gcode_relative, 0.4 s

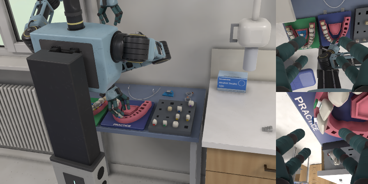R 232 -54 86, -5 -45 -89, 99 -15 1, 51, tips 18 -34 131, 19 33 131, -19 27 131, -19 -28 130. L 432 63 480, 0 0 -100, 0 -100 0, 50, tips 19 33 131, 19 -33 131, -19 -33 131, -19 33 131. Base. Camera -851 -679 913, 78 38 -50, 40 -91 -8

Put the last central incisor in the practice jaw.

T1 G91 G1 X47.3 Y-77.8 Z7.2 A0.0 B0.3 C4.7 S52.0
T1 M100 (middle) 0.0 1.1 -0.1
T1 M100 (ring) 0.0 -1.2 -0.1
T2 G91 G1 X0.0 Y0.0 Z0.0 A0.0 B0.0 C0.0 S50.2
